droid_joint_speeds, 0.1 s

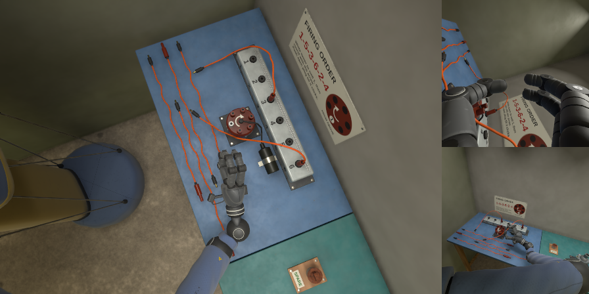R joints 60 62 -113 84 63 49 110, 742 -343 210, 34 91 25, 19 -33 93, 28, tips 0 -26 158, 15 25 160, -15 24 160. Torso joints 899. Base. Camera 651 -466 1121, 9 15 -98, 88 -48 0

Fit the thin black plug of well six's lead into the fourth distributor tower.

[0.44, -0.04, -0.39, 0.14, -0.33, 0.32, -0.71, 0.81, 0.000, 0.000, 0.000, 0.000, 0.000, 0.000, 0.000, 0.000, 0.000, -0.014, 0.000, 0.000, 0.00]
